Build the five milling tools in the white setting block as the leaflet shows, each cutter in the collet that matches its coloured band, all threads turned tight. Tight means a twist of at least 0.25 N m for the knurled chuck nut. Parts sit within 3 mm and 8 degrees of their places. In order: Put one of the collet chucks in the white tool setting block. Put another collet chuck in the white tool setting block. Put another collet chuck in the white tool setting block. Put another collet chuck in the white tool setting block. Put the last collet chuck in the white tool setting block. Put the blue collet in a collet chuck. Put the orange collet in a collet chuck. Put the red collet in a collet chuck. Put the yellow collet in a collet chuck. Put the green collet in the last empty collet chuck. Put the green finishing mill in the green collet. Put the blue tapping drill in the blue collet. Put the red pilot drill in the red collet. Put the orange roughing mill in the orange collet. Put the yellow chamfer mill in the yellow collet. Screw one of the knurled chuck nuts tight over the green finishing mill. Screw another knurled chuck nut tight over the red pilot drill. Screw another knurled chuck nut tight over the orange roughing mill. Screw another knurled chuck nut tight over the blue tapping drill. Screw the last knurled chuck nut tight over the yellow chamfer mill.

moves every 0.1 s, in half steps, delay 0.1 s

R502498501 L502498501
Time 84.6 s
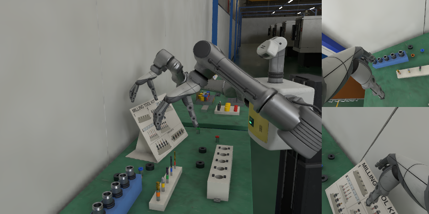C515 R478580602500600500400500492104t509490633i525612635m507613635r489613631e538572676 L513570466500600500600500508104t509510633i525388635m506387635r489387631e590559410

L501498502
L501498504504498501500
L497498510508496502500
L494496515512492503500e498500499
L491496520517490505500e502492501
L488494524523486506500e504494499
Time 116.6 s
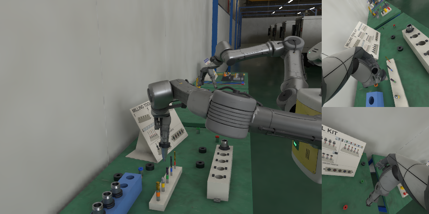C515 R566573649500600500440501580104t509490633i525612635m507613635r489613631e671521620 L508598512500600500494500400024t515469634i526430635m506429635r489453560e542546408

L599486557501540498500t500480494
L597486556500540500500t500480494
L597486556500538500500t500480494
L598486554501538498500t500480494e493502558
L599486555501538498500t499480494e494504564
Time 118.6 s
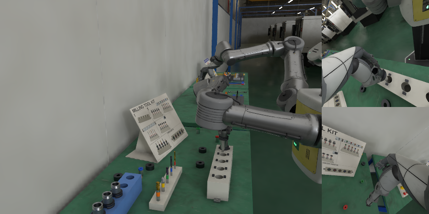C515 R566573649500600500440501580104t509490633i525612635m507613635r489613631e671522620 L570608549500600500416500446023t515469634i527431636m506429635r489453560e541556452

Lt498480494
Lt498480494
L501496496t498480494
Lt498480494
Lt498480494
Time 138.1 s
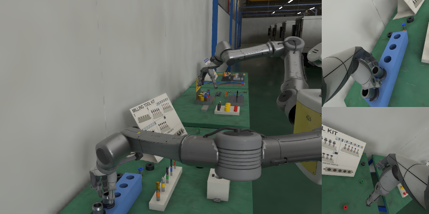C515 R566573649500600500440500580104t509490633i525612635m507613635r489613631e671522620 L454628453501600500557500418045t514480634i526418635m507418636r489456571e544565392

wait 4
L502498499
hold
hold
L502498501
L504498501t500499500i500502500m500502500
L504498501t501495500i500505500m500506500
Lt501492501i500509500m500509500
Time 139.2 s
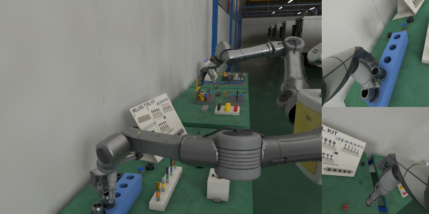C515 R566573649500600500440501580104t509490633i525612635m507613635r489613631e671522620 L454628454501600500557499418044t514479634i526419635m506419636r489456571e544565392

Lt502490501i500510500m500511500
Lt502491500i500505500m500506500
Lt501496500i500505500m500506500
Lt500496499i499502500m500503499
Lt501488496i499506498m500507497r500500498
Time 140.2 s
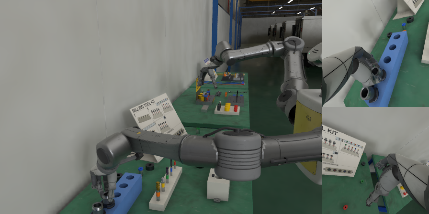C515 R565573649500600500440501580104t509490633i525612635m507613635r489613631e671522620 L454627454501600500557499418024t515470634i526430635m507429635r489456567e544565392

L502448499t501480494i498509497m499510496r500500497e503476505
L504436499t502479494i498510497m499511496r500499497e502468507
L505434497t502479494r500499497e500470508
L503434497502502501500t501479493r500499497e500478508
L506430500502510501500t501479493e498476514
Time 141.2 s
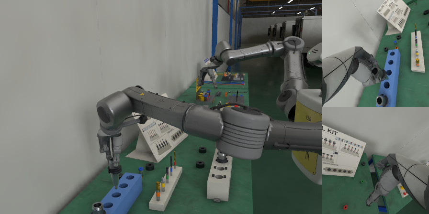C515 R566573649500600500440501580104t509490633i525612635m507613635r489613631e672522619 L465596461500600500534500406023t515469634i525430635m506430635r489454560e546551391

L597484550501538498500t501479494e507490487
L598494554501538498500t501479494e504496493
L598502554501538498500t501479494e501502496
L599504555501538498500t501479494e500502500
L598504552501538498500t501479493e497506505
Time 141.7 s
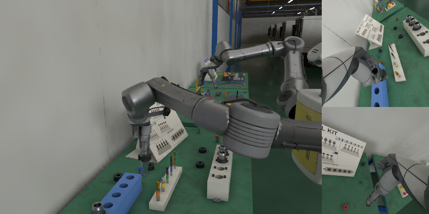C515 R565573649500600500440501580104t509490633i525612635m507613635r489613631e671522620 L490595475499600500500500400024t515469634i525430635m506430635r489454560e549549387

L600504553501538498500t501479493e493508511
L598504552501538498500t500479493e489506518
L598504554501540498500t500479494e488506522
L599506555501538498500t500480494e487506526
L600506553501538498500t500480494e486506529
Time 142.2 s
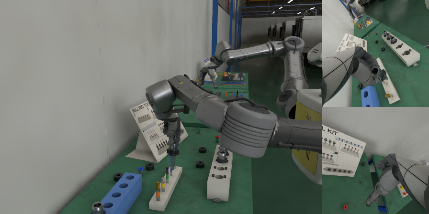C515 R566573649500600500440501580104t509490633i525612635m507613635r489613631e671522620 L515597489499600499466499406024t515469634i525430635m506430635r489454560e547549391

L600504553501538498500t500479493e485504535
L598502552501538498500t500479493e480508546
L598504554501538498500t500479494e481506549
L598506554501538498500t500480494e481504557
L598510552501538498500t500480494e480510561
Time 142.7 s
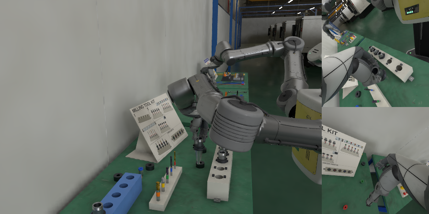C515 R566573649500600500440500580104t509490633i525612635m507613635r489613631e671522620 L540599503500600499436499423024t515469634i525430635m506430635r489454560e543550402

L594512551501538498500t500479493i499510497e481512565
L584520544501534498500t500479493e483514564
L568526534501528498500t500479493
L543528519502520499500t500480494
L519526507502510499500t499480494
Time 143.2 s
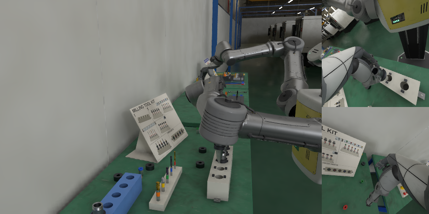C515 R566573649500600500440501580104t509490633i525612635m507613635r489613631e671522620 L560606514500600499417500444023t515469634i526430635m506429635r489454560e539554416

L506514500500504500500t499480494
L503502497t499480494
Lt499480494
Lt499480494
Lt499480494
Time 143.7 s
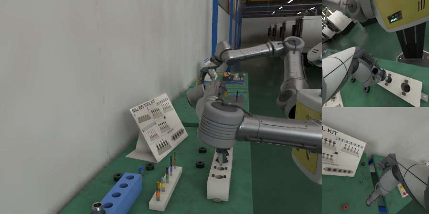C515 R566573649500600500440501580104t509490633i525612635m507613635r489613631e671522620 L560608515500600499416500446023t515469634i526430635m506429635r489454560e539555417

Lt499480494
L501500496t499480494
L501514498t499480494
L502532499t499480494
L504544499t499480494e496526499
L503548497502500501500t499480494e496528499
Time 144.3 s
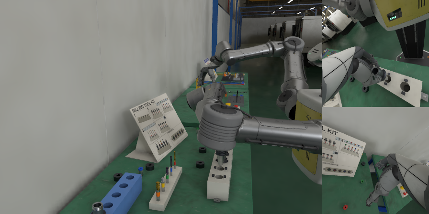C515 R566573649500600500440500580104t509490633i525612635m507613635r489613631e671522620 L560613515500600499416500446023t515469634i526430635m506429635r489454560e538559417

L503550497t499480494e497526503
L502548499t499480494
L502540499t499480494
L502530499t499480494
L503516497t499480494
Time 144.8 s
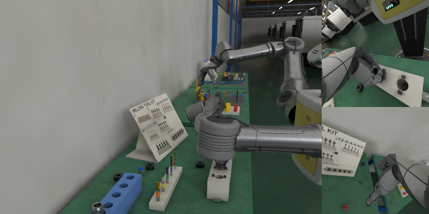C515 R566573649500600500440501580104t509490633i525612635m507613635r489613631e671523620 L560626515501600500416500446023t515469634i526430635m506429635r489454560e537566418

Lt499480494
Lt499480493m500511496
Lt499480493
Lt499480493
Lt499480494
L503500497t499485496i499507498m500508497
Lt500495499i500502499m500503499
Lt500501500i500499500m500499500
hold
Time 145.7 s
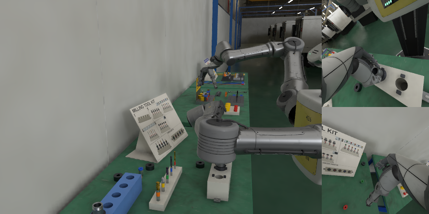C515 R566573649500600500440500580104t509490633i525612635m507613635r489613631e671523620 L560628515500600500416500446026t515471634i526429635m507428635r489454560e537566417

Li500499500m500499500
Lt500501500i500499500m500499500
Lt500503500i500497500m500497500
Lt499507500i500493500m500493500r500501503
Lt499507500i499492500m500492500r500502506
Lr500502508
Lm500498500r500502507
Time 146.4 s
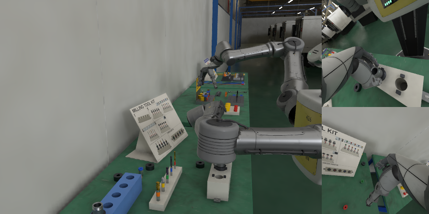C515 R566573649500600500440501580104t509490633i525612635m507613635r489613631e671523620 L560628514500600500416500446042t514478634i526421635m507419636r489456566e537567417

Lr500501505
L501494498t500501500i500499500m500499500r500500503
L501476498t500501500
L499456498500498500500i500499500
L490450489500492500500e504470485
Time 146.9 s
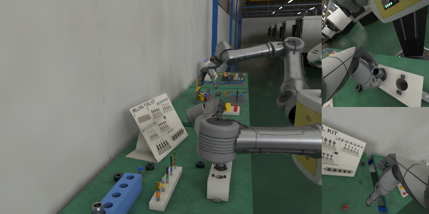C515 R566573649500600500440501580104t509490633i525612635m507613635r489613631e671523620 L560623514500600500416500445045t514480634i525419635m507418636r489456571e537564417

L475454477500484500500e507466473
L448464460500474500500
L425474445500468500500
L413482436500464500500
L410490433500462500500e519496435
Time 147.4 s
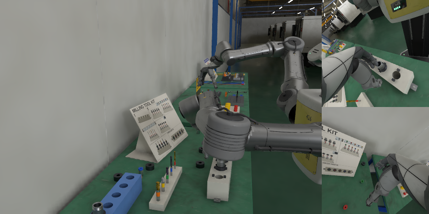C515 R566573648500600500440500580104t509490633i525612635m507613635r489613631e671522620 L545615504501600500432500427045t514480634i525419635m507418636r489456571e541559402

L410496433500462500500e522492438
L410498433499462502500
L410500433499464502500
L410500433499464502500
L410500433500462500500e518498463
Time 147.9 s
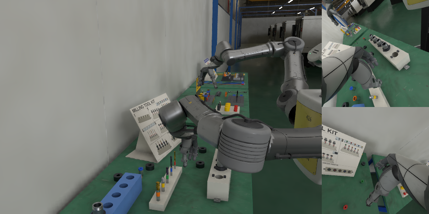C515 R566573649500600500440501580104t509490633i525612635m507613635r489613631e671522620 L520615487501600500460501408045t514480634i525419635m507418636r489456571e547559387

L410500433499462502500
L410500433499462502500
L410500433499462502500
L409500435499464502500e504502491
L409500435499464502500e501498498
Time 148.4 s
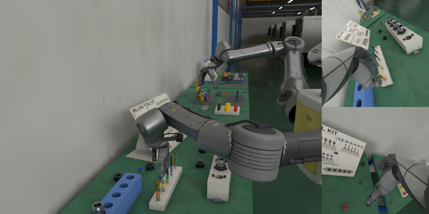C515 R566573649500600500440500580104t509490633i525612635m507613635r489613631e671522620 L495615470501600501494501400045t514480634i525419635m507418636r489456571e550559381

L410498433499462502500
L412500434498462501500
L410500433498462501500
L409502435499462502500e489506518
L409504435499462502500e485506525
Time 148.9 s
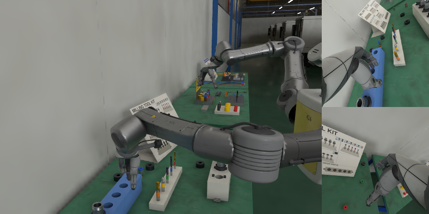C515 R566573649500600500440500580104t509490633i525612635m507613635r489613631e671522620 L470616452501600500529500404045t514480634i525419635m507418636r489456571e549560382

L413508438499464502500e481510532
L418514442499466502500
L429522448499470502500
L453532467499478504500
L477538484499486504500
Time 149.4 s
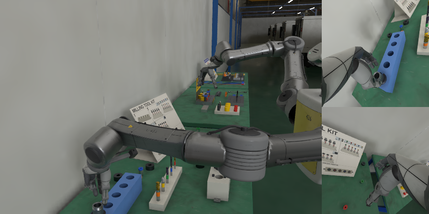C515 R565573649500600500440500580104t509490633i525612635m507613635r489613631e671522620 L450621438501600501555500416045t514480634i525419635m507418636r489456571e545564389

L495540497
L502534499499498502500
L504520501
hold
hold
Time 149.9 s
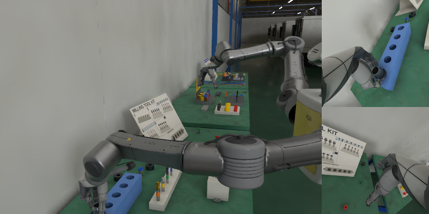C515 R566573649500600500440500580104t509490633i525612635m507613635r489613631e671522620 L449628438500600501557500418045t514480634i525419635m507418636r489456571e545568389

hold
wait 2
L504498501t500498500i500501500m500502499
Lt501495500i500504500m500506499
Lt501492500i500508500m500509500
Lt502490500i500510500m500511500
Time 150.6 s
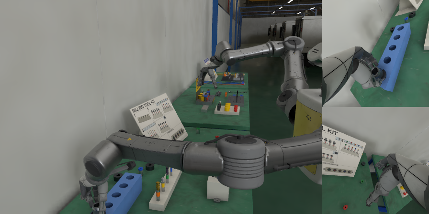C515 R566573649500600500440500580104t509490633i525612635m507613635r489613631e671522620 L450628438500600501557500418037t514475634i525423635m507423635r489456571e545568389

Lt500496500i500505500m500503500
Lt500495499m500502499
Lt501489497i499503499m500504498r500500497
Lt501483495i499507498m500508497
L502496499t501485496r500500497
L502484499t501485496i499508498m500509497r500500497
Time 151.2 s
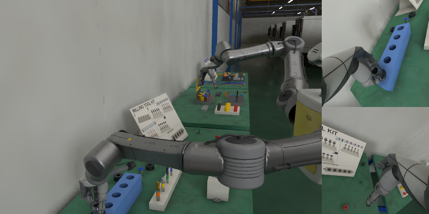C515 R566573648500600500440500580104t509490633i525612635m507613635r489613631e671522620 L450628438500600501557500418025t515469633i525428635m507428635r489456568e545568389

L502468499t500488497i499506499m500507498r500500497
L502448499t500487497r500500497e497472510
L504436499t501485496i499507498m499508497r500499497
L504430499t501483495i499509498m499510497r500499497
L506432502500502500500t501482494i499509497r500499497
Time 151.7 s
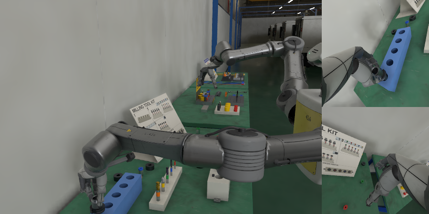C515 R566573649500600500440500580104t509490633i525612635m507613635r489613631e672522619 L450618438500600501557500418024t515469634i525429635m507428635r489456564e545561389

L508430502500510500500t501480494i499510497m500511496
L515426506500518500500t501480494r500499498
L537426518500528500500t501480494m500511496e501466513
L560432530500534500500t501480494r499498499
L580448541500536500500t501480494
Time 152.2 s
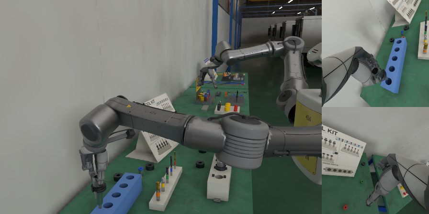C515 R565573649501600500440501580104t509490633i525612635m507613635r489613631e672522619 L454600441500600500543500410024t515469634i526429635m506429635r489454561e547553389

L591466548501538498500t501480494
L597484550501538498500t501480494
L597494550501538498500t501480494e514496477
L596502552501538498500t501480494e510498484
L598502552501538498500t501480494e507498489
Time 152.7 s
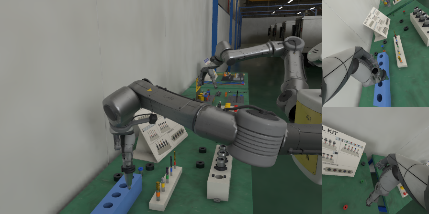C515 R566573649500600500440501580104t509490633i525612635m507613635r489613631e671522620 L478595454500600500511500401024t515469634i526429635m506429635r488453560e551551382

L600504553501538498500t501480494e502504494
L598502552501538498500t500480494e501504498
L598504552501538498500t500480494e497506503
L598504552502540499500t500480494e494504509
L598504552501540496500t500480494e490504516
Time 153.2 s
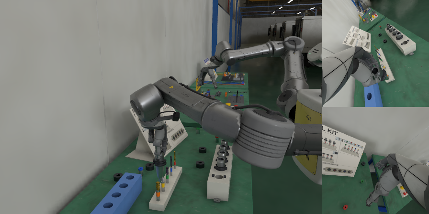C515 R566573649500600500440501580104t509490633i525612635m507613635r489613631e671522620 L503596468499600499476499403024t515469634i526429635m506429635r488453560e552551380

L598504552501538496500t500480494e489504518
L598504552501538498500t500480494e486504523
L598504552501538498500t500480494e482506530
L598504552501538498500t500480494e481506534
L598506552501538498500t500480494e479504542
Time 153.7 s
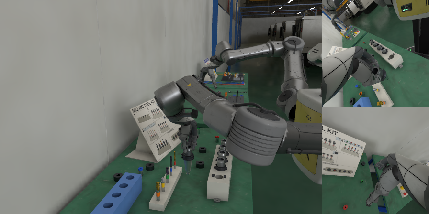C515 R566573649500600500440501580104t509490633i525612635m507613635r489613631e671522620 L528598482500600499444499417024t515469634i526429635m506429635r488453560e549551386

L598508552501538498500t500480494e478504546
L595514549502538499500t500480494e477508550
L584522544502534499500t500480494
L570526535501530498500t500480494
L544528520501520498500t500480494
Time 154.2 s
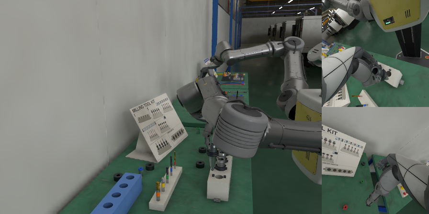C515 R566573649500600500440500580104t509490633i525612635m507613635r489613631e671522620 L551603495500600500420500440024t515469634i526429635m506429635r488453560e543553399

L519526507500510500500t500480494
L506516500t500480494
Lt500480494
Lt500480494
Lt500480494
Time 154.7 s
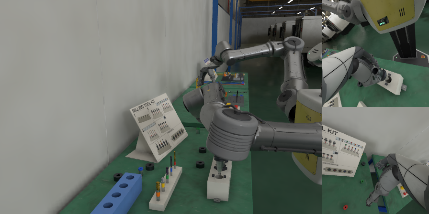C515 R565573648500600500440500580104t509490633i525612635m507613635r489613631e671522620 L555608497500600499416500446024t515469634i526429635m506429635r488453560e542556401

Lt500480494
Lt500480494
L501498498t499480494
L502514499502502501500t499480494
L502532499t499480494
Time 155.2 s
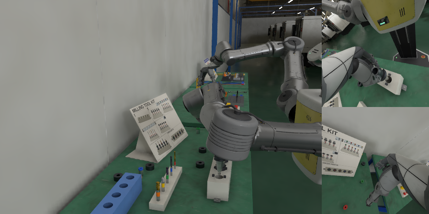C515 R566573649500600500440500580104t509490633i525612635m507613635r489613631e671522620 L555609497500600500416500446024t515469634i526429635m506429635r488453560e542557401

L503544497t499480494e496526501
L503548497t499480494e495526503
L503550497500500500500t499480494e495528503
L503550497t499480494e497526503
L502542499t499480494
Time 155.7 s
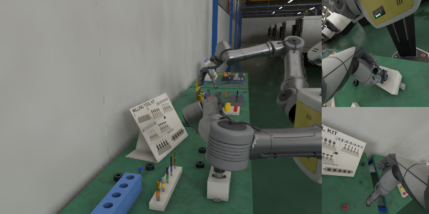C515 R566573649500600500440500580104t509490633i525612635m507613635r489613631e671522620 L555623497501600500416500446024t515469634i526429635m506429635r488453560e541564401

L502530499t499480494
L502512499t499480494
Lt499480494
Lt499480494
Lt499480494
Lt499480493
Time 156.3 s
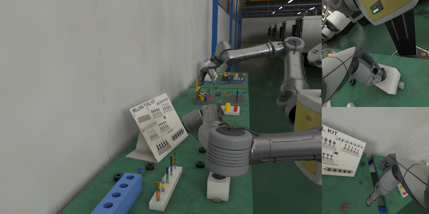C515 R566573649500600500440501580104t509490633i525612635m507613635r489613631e671523620 L555627497500600500416500446024t515469634i526430635m506429635r488453560e541566401

Lt499480493
L502496499t499480494
Lt499480494
Lt499480494
Lt499480494
L502500499t499482495i499507499m500509497
Lt499493498i499503499m500504498
Lt500501500i500499500m500499500
hold
Li500499500m500499500
Lt500500499i500499500m500499500
L501498496t500502500i500497500m500497500
Lt499506500i500493500m500494500r500501502
Lt499508500i500492500m500493500r501503506
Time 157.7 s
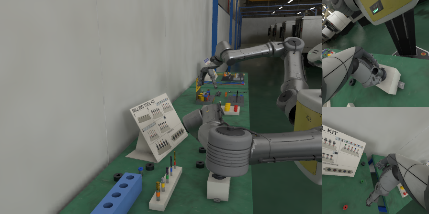C515 R566573649500600500440501580104t509490633i525612635m507613635r489613631e671523620 L555627497500600500416500446030t515472634i526427635m506426635r488453560e541566401

Lt499506500r501503507
Lm500497500r501502507
Lr500501505
L502498499t500499500m500501500r500500504
L502482499t500496500
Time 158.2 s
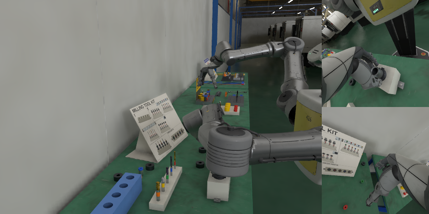C515 R566573649500600500440500580104t509490633i525612635m507613635r489613631e671523620 L555627497500600500416500446044t514479634i526419635m507419635r489457570e541566401

L502462499t501492499i499502500m500503499r500500499
L498438501500490500500t500499500i500501500m500502500r500500501
L488424505500478500500t500501500i500500501m501500500e508452492
L467428514500470500500t500494499i500503500m500503500r500500499e507454498
L446444523500468500500t500500501i500502500m500501500r499500500e502470509
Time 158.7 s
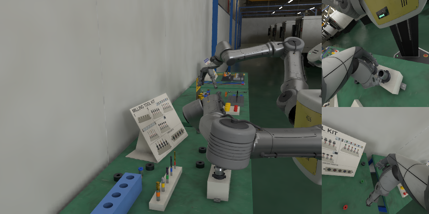C515 R566573649500600500440500580104t509490633i525612635m507613635r489613631e671522620 L553614498500600500422500438039t514476634i526420636m507422635r489456572e542557400

L427472535500466500500t500498500r500500499e496486522
L413494541500464500500t499503501i500501500r500500501e491496533
L408510544500462500500e490502537
L408518542501462502500e490506537
L408522542501462502500t500501500e489512541
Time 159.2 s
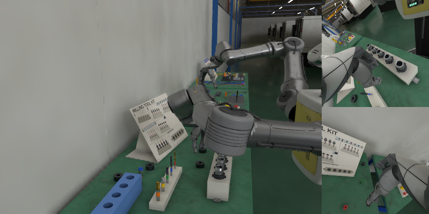C515 R565573649500600500440501580104t509490633i525612635m507613635r489613631e671523620 L532610509502600499446500416035t514475634i526423635m507423635r489456571e540556408

L410522543501462502500e488514546
L410524543501462502500e489514551
L408526542501462504500e490514555
L408524542501462504500e490514562
L408524542501462502500e493514566
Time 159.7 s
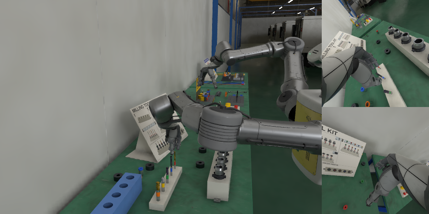C515 R566573649500600500440500580104t509490633i525612635m507613635r489613631e671522620 L507616521502600499477500403036t514475634i526423635m507423635r489456571e538559421

L410526543501462502500
L410530543501462504500
L415538542501462504500
L420550537499462504500
L437564527499464504500e506540574
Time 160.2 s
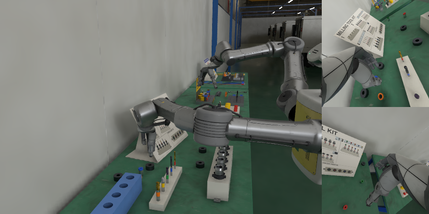C515 R566573649500600500440500580104t509490633i525612635m507613635r489613631e671522620 L483625533502600500512500401036t514475634i526423635m507423635r489456571e538566441

L458572520501468504500e507536553
L477564509501476502500
L491546502501484502500
L501526498
hold
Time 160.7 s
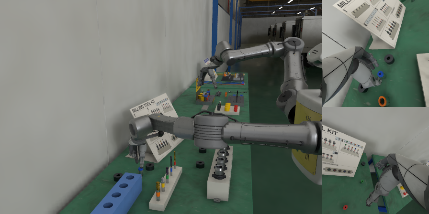C515 R566573649500600500440500580104t509490633i525612635m507613635r489613631e671523619 L475640537501600500533500406036t514475634i526423635m507423635r489456571e539572448

hold
hold
L505508497
L507518498
L507522498
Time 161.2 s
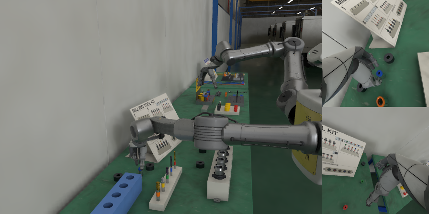C515 R566573649500600500440500580104t509490633i525612635m507613635r489613631e671523620 L475642537501600500533500406036t514475634i526423635m507423635r489456571e539573448

L505516497
hold
L505500497
hold
Lt501496500i500503500m500503500
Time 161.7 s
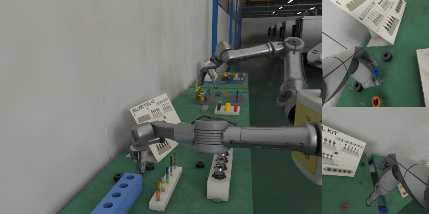C515 R566573649500600500440501580104t509490633i525612635m507613635r489613631e671523620 L476645537501600500533500406036t514475634i526423635m507423635r489456571e539575448

L502498499t501493500i500506500m500506500
Lt502490500i500509500m500509500
Lt502489500i500511500m500511500
Lt500499500i500501500m500501500
Lt500494498i499502499m500502499r500500499
